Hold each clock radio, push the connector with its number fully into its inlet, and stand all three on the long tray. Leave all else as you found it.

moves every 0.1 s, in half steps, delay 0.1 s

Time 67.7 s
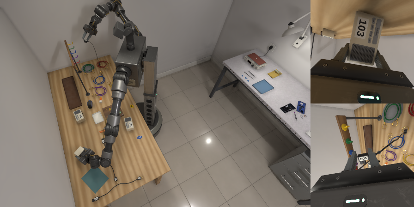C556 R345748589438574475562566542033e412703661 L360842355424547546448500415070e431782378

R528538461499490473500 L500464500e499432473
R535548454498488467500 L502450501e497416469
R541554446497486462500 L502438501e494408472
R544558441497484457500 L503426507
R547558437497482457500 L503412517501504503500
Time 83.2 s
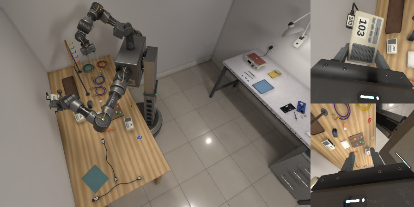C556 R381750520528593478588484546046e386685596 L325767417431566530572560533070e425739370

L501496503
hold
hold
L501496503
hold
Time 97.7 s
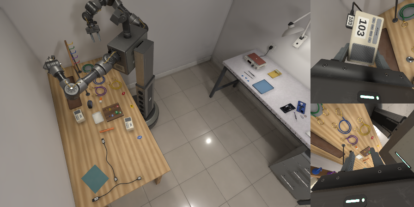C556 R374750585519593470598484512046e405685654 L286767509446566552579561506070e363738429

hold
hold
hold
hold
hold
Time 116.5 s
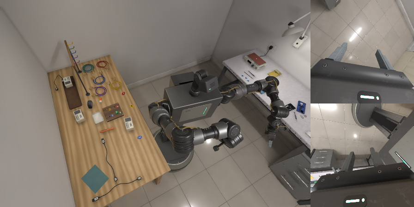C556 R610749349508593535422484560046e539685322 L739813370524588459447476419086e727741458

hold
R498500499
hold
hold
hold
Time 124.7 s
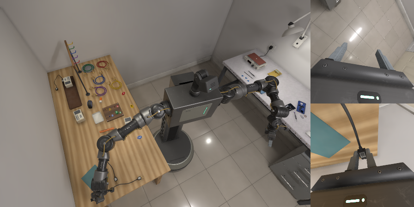C556 R407843274462591481545500410022e432755343 L739813370524588459447477419086e726741459

R583442473503478499500
R592452470504474498500e511484481
R598460469504472498500
R598468469504472498500
R599472470504472498500
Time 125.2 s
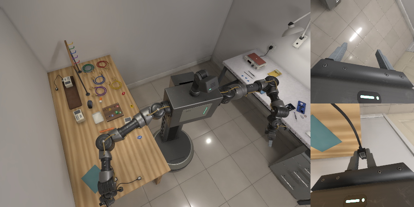C556 R428828267467591476562501422022e434750340 L739813370524588459447477419086e726741459

R599474470503472499500
R599476470503472499500e531490461
R603474468502472497500e536480457
R602472469504472498500e540470455
R600474473504472498500e542462456
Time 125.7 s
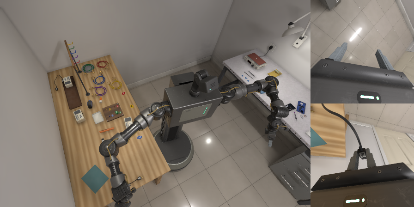C556 R455820258476592470581502441022e442748329 L739813370524588459447477419086e726741459

R599470474503472499500e542456458 Le500500500
R598466479503472499500e545450461 Le500502500
R598460486504472498500e543446468
R594452496504472498500e542440473
R590444505502472497500e535432483
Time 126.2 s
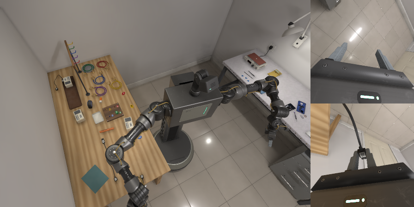C556 R482812252485594468593503464022e453736318 L739813370524588459447477419086e726741459

R583438517502472497500e531432489
R578432528503470499500e526430498
R570428535503470499500e524426504
R560426543504472498500e514432512
R552424549504472498500e507436519
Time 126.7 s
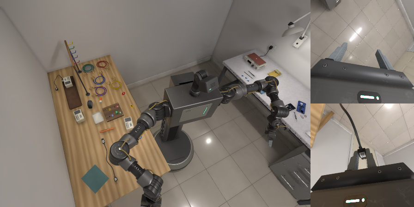C556 R504795257495594467600502491022e461717316 L739813370524588459447477419086e726741459

R545424554506472499500e503438524
R543422558506472499500e503434528
R538426554504474498500e502438530
R534434549503476499500e501450527
R527446542503480499500
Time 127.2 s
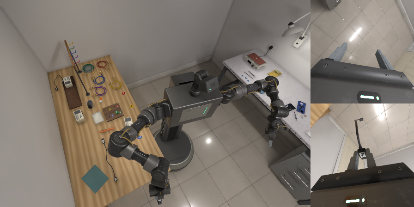C556 R517774271504595469599501516022e462700323 L739813370524588459447476419086e726741459

R519460529503486499500
R511476517503492499500
R506490506501496498500
hold
R500500500
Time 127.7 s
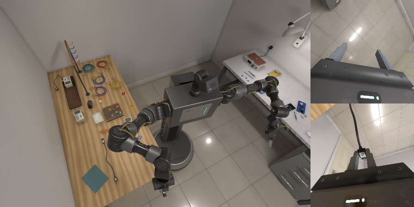C556 R521765278508596472596500528022e462695326 L739813370524588459447476419086e726741459

hold
hold
hold
hold
B499500497
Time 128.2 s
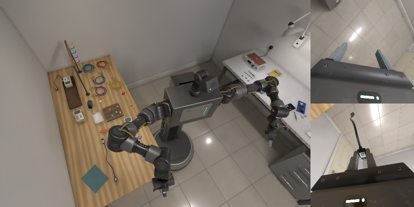C556 R521765278508595472596500528022e462695326 L739813370524588459447476419086e726741459

B495500490
B491500480
L497498501 B486500471
R495498504 B482501462
B478501454
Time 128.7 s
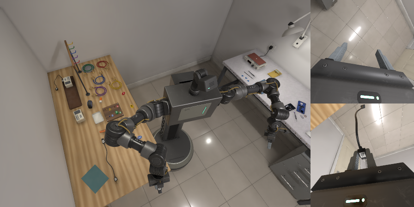C556 R513765284507596471597500522022e456695335 L735813365521588458443476421086e727741454

L497498501 B475501448
R499498502 B472501441
R499498504 B469502434
L499498502 B466502428
R498498503 B464502425
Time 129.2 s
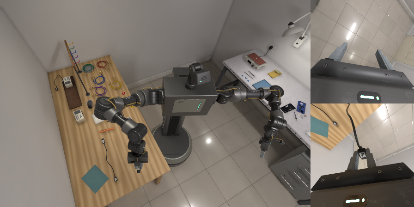C556 R481765313501596471600500502022e436695375 L715813345512588454428476435086e726741434

B463503421
L500500500 B462503419
B461503419
R502500501 B461503420
B462503420
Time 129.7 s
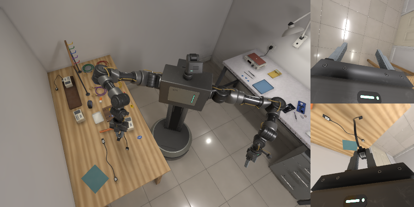C556 R447765364492596471596500472022e423695437 L681813326498588453412477459086e718741407

B463503422
B465503426
B466503429
L503500499 B470502437
B473502444
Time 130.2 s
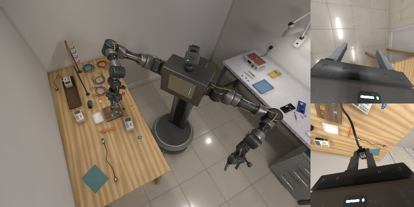C556 R431765422484595475584500446022e429695498 L643813317485588455404477487086e702741384

B476502449
R501500496 L501502498 B479502455
B483501465
R499500497 B487501474
B491501482
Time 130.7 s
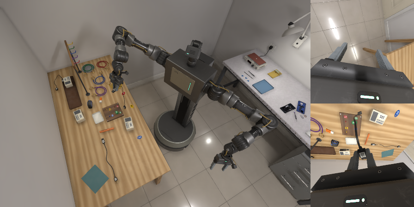C556 R430765459480595478573500431022e441695534 L620813318477588459403477504086e690741373

R501500496 L501502498 B496501489
R501500496 L503502499 B500501493
B502501489
B503501479
L497498501 B504501469
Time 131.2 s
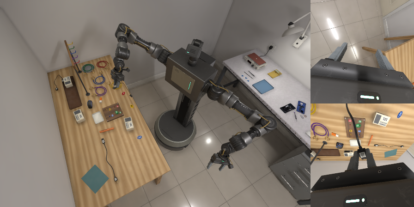C556 R430765466479595479570500428022e445695541 L615813318475588460403476508086e687741371

B505501462
R498502503 L496498499 B506501454
B508500446
R499500502 B509500439
L497500501 B510500433
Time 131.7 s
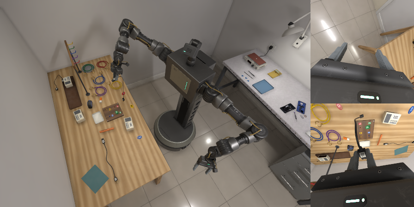C556 R425765487476595482559500419022e451695559 L586813313469588464405476522086e665741355

B510500428
R501500503 B511500422
R501500503 B511500418
B512500416
B513500413
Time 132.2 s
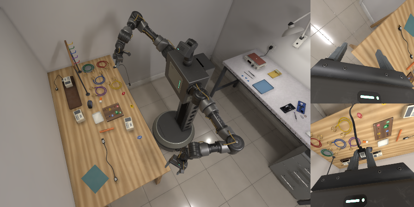C556 R424765526472596489535500407022e468695589 L534813316461588473414476546086e621741336

L499500502 B513500413
B512500413
B512500415
R503498502 B512500417
B511500421
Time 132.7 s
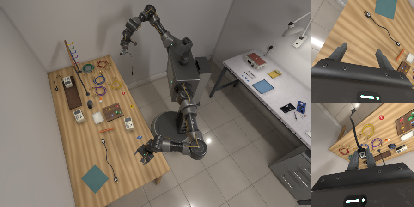C556 R436765570470596498505500400022e497695617 L476813337455588486433476570086e565741329

B511500424
B510500431
L501498498 B509500438
R501498498 B509500444
L504500498 B508500453
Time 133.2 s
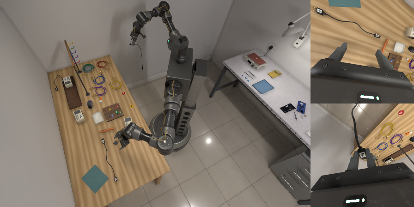C556 R456765602471596506480500402022e526695632 L436813367453588498452477585086e520741336

R499500497 B506500461
L501500498 B504500470
R499498497 B503501480
L502498497 B502501491
R499498497 L503500495
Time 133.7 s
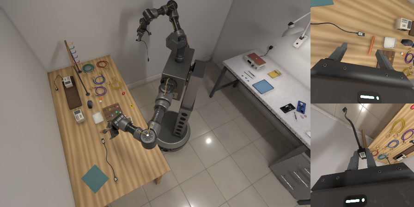C556 R469765616472595509467500406022e543695637 L419813385453588504464477590086e498741345

hold
hold
hold
hold
hold
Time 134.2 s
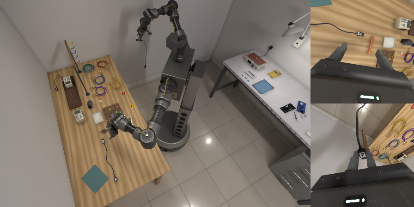C556 R469765617472595510467500406022e543695637 L418813386453588504464476590086e498741345

R500500500
L500500500
hold
hold
hold
